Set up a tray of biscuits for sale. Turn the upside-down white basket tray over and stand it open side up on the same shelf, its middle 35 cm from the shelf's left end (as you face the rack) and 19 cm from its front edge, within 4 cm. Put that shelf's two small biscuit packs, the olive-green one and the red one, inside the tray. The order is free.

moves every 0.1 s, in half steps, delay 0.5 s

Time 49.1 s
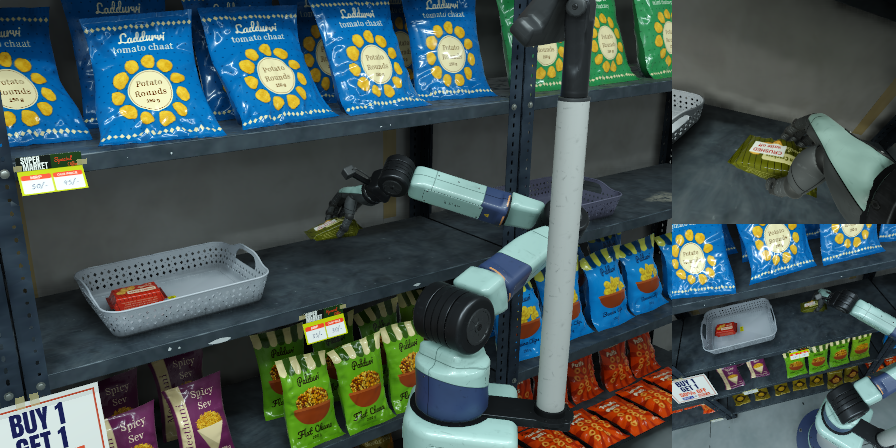C518 R497632667453588506468477592060t515508624i521584626m504582625r487581622l473594607e621619625

R368500447500494502500e374456536
R368500445500494502500e371460530
R370502447500494502500e368466524
R373506449500494500500e369474518
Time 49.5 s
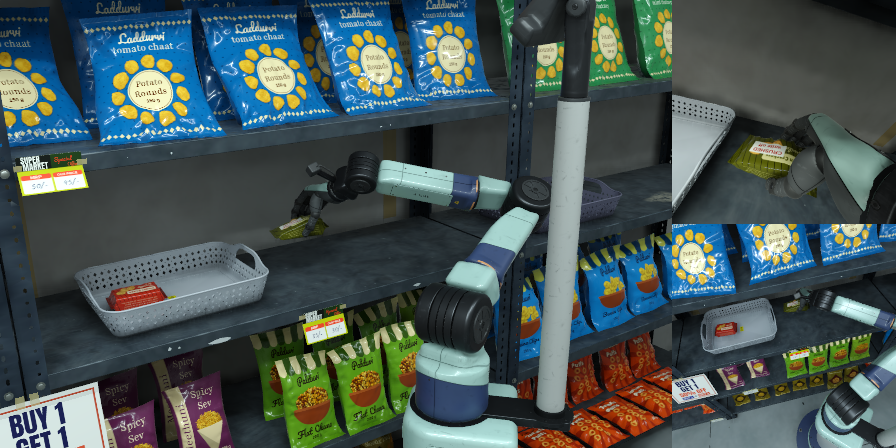C518 R473629657453588504464477590060t515508624i521584626m504582625r487581622l473594607e603609634

R379514452500494500500e373482514
R390526456e384494510
R401538461502496502500e396504510
R418554468500496502500t499514499r500497499l500499500e412514509
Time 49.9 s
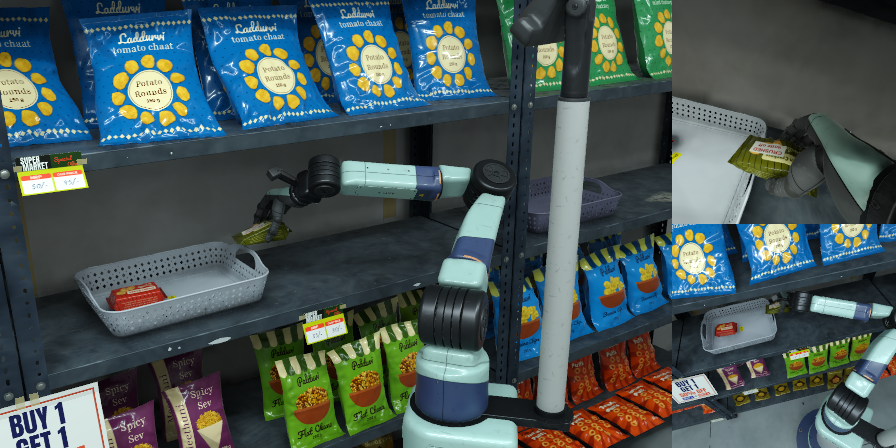C518 R453630649453588503462477589060t515508624i521584626m504582625r487581622l473594607e582602640

R433566474500496500500e429522511
R453576481500496500500e445528512
R465580485l500494502e457532513
R480578491e472534514
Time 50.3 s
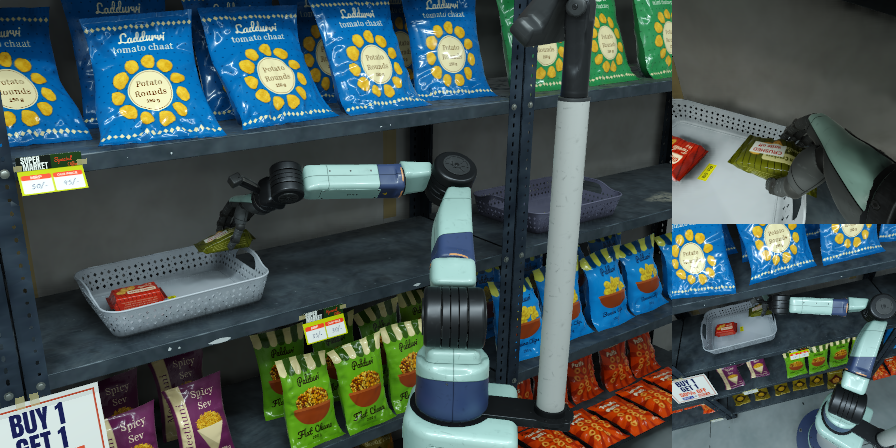C518 R433632641453588501459477588060t515508624i521584626m504582625r487581622l473594607e562600642

R489570496e482530513
R498550498e491522509
R500530500
hold
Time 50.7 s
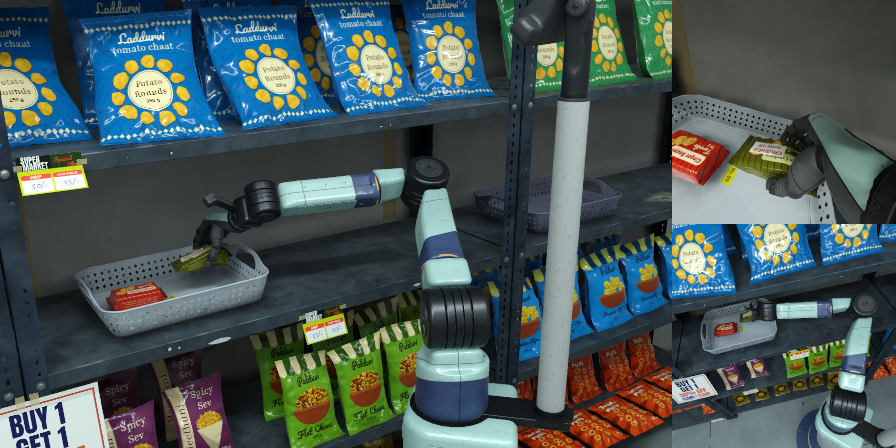C518 R422643637453588501457476587060t515508624i521583626m504582625r487580621l473593607e551604644

hold
hold
hold
R500500500t500507500i500497500m500498500r500499500
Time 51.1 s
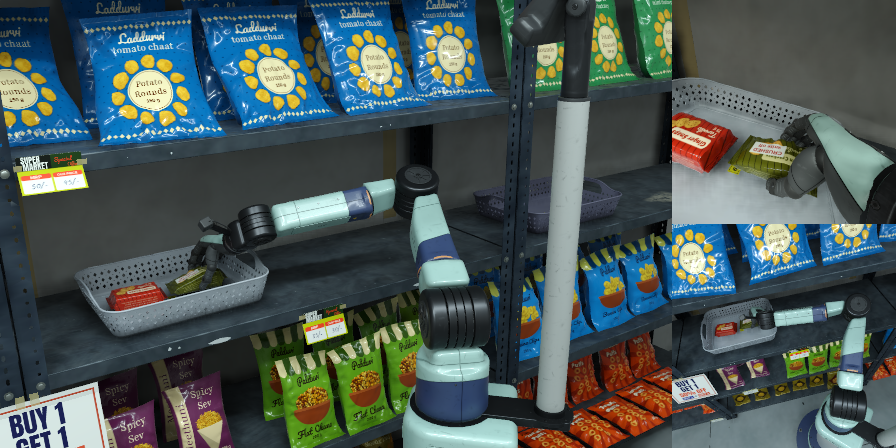C518 R420654636453588501456476587060t515508624i521583626m504582625r487580621l473587609e549608646

Rt499500500i500499500m500499500r500499500
Rt500498500i500502500m500502500r500502500l500502500
Rt500496500i500504500m500505500r500504500l500504499
Rt500491500i500512500m500514500r500510500l500509497
Rt501482498i500519499m500521500r500522500l500513494
Rt501487499m500516500l499511495
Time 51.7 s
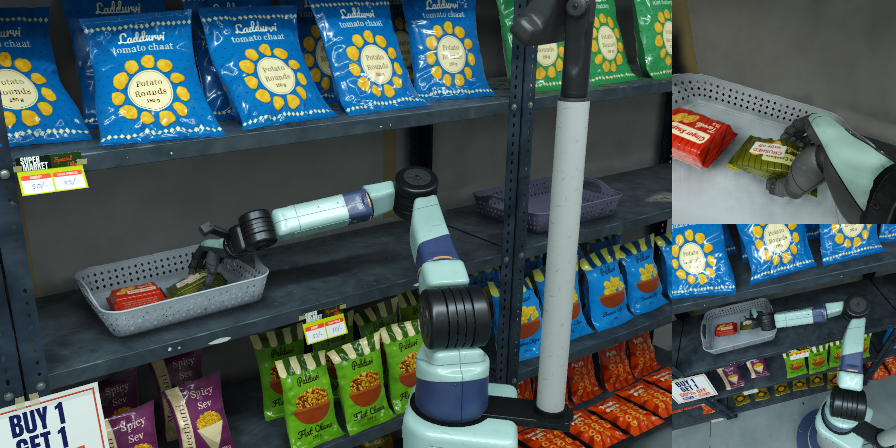C518 R420655636453588500457476587061t515507624i521584626m504582625r487581621l473587609e549608646

hold
Ri500501500r500504500
Rt500501500
hold
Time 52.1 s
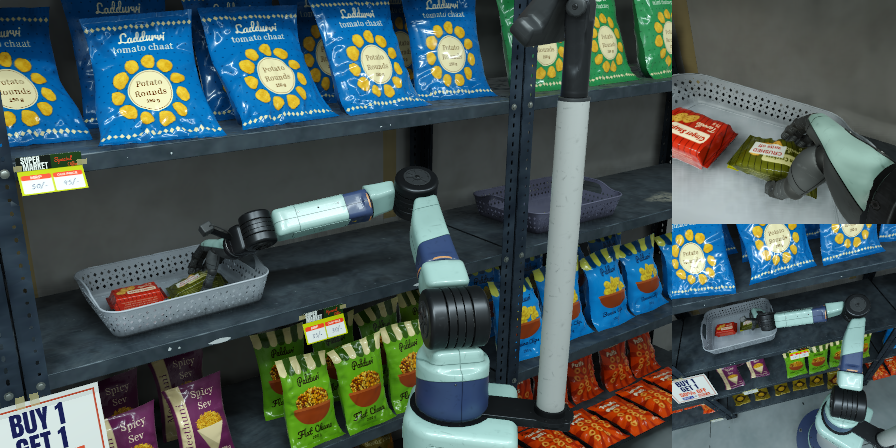C518 R420655636453588500456476587078t514499624i521592626m504592625r487588621l473594607e549608646

hold
R504482501
R513452504
R529426504e537466488
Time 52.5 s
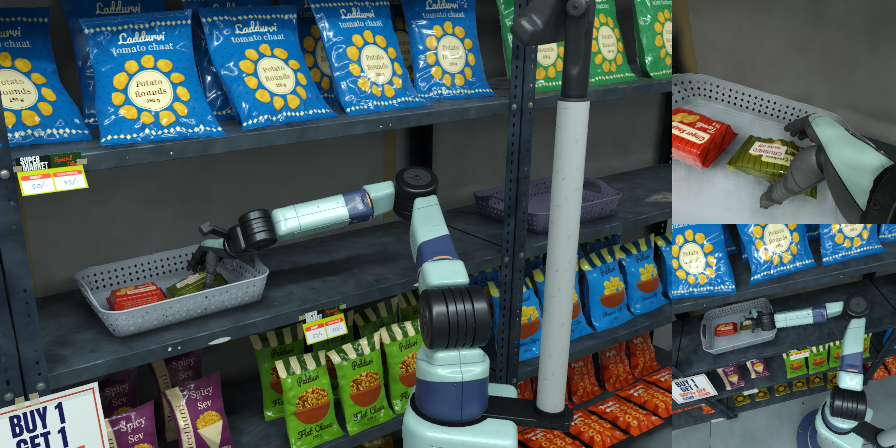C518 R420655636453588501457476587096t515489623i521604625m504604625r487605622l472603603e549608646

R546416497e552462486
R564422484e566464484
R580430469e576464480
R592444455e584468479
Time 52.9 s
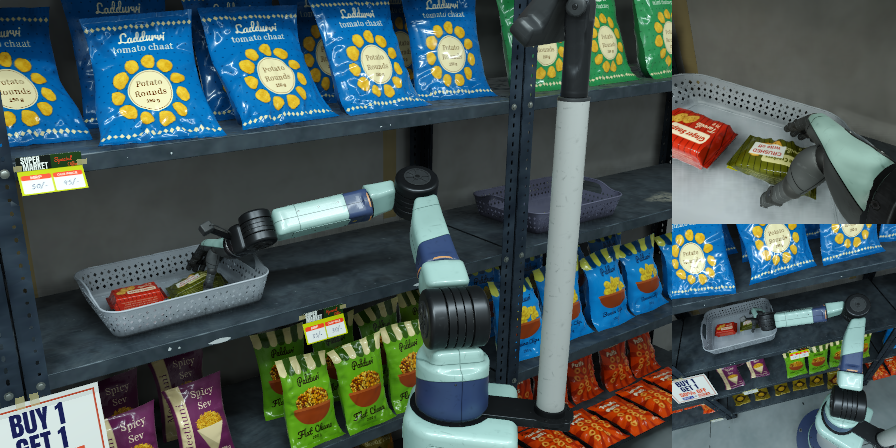C518 R421653636453588500456476587096t515489623i521604625m504604625r487605622l472603603e550607645

R602458442e589472476
R609472433e591478476
R614482424e593486474
R617488421e591494476
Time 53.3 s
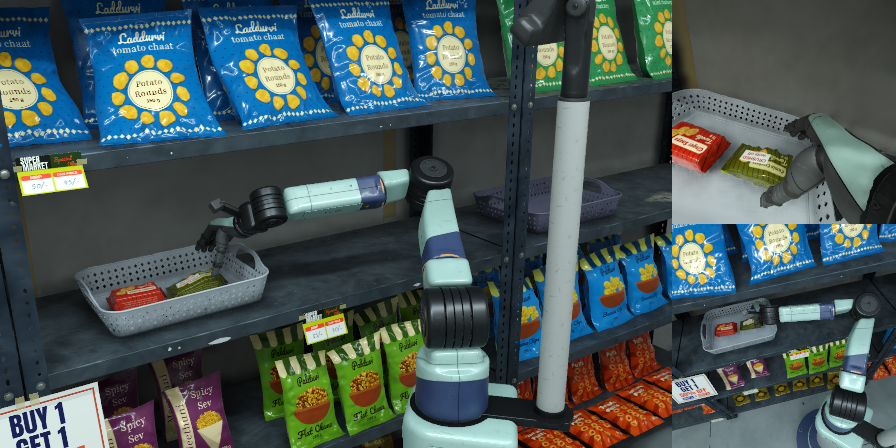C518 R432638634453588501457476587096t515489623i521604625m504604625r487605622l472603603e560601642

R619492417e589500476
R613494420e583506477
R602494428e574512481
R584496441
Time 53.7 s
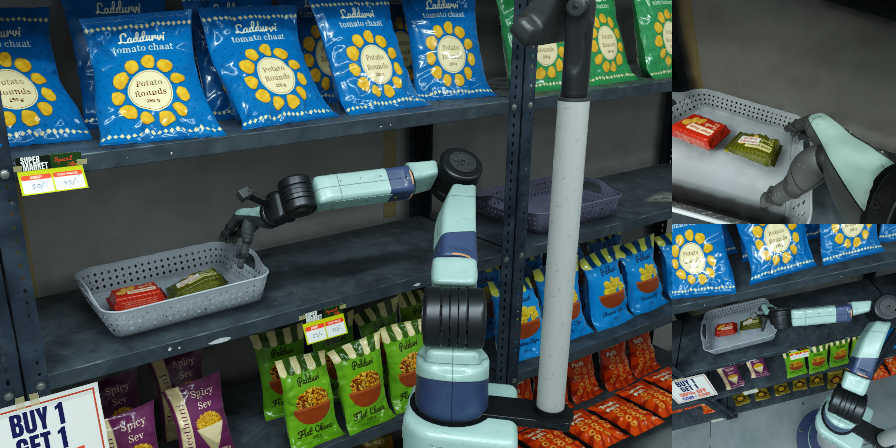C518 R448633624452588501457476587096t515489623i521604625m504604625r487605622l472603603e575597638

R564496456
R542498469
R524498482
R511500492
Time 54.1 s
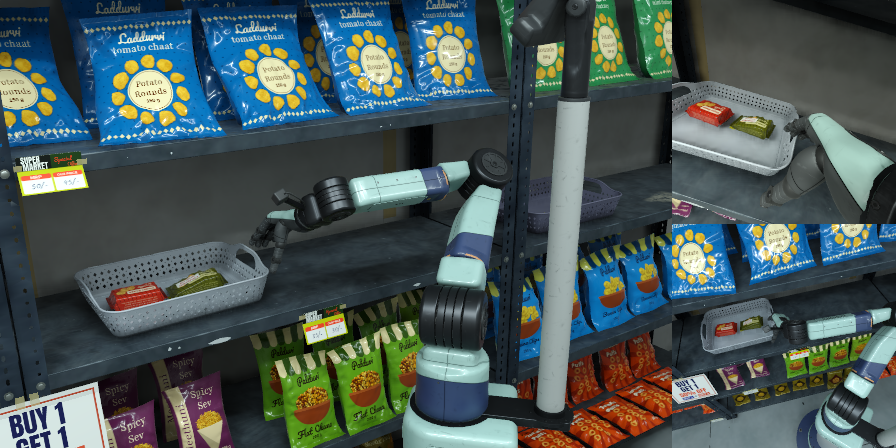C518 R467632611452588501457476587096t515489623i521604625m504604625r487605622l472603603e589597634

hold
hold
hold
hold
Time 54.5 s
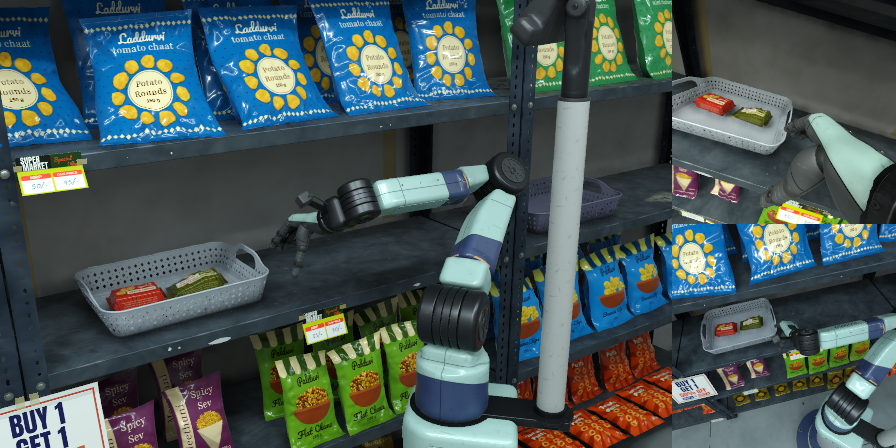C518 R476631604453588501457476587096t515489623i521604625m504604625r487605622l472603603e595599633

hold
hold
hold
hold
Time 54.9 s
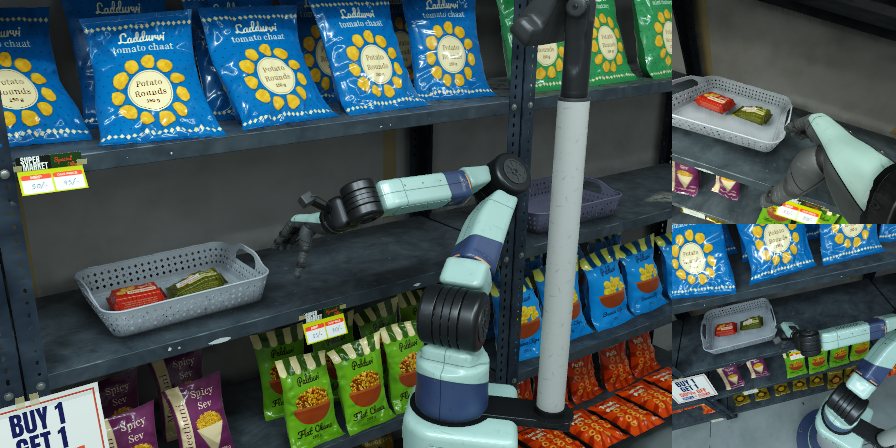C518 R476631604453588501457476587096t515489623i521604625m504604625r487605622l472603603e595599633

hold
hold
hold
hold
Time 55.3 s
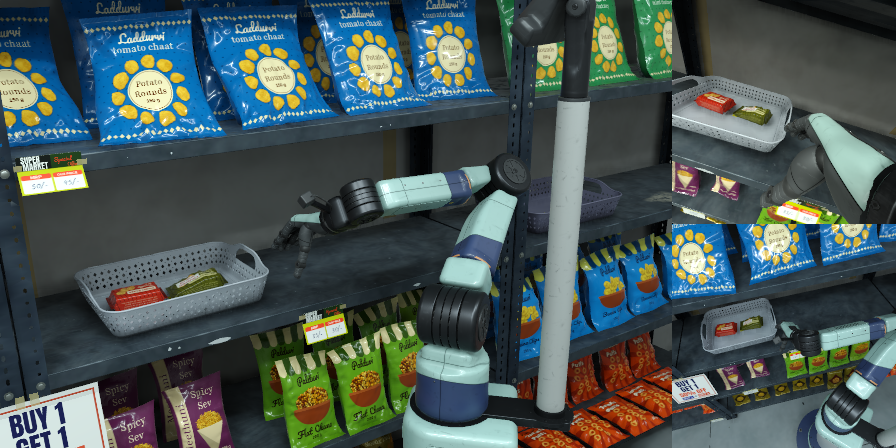C518 R476631604453588500457476587096t515489623i521604625m504604625r487605622l472603603e595599633

done
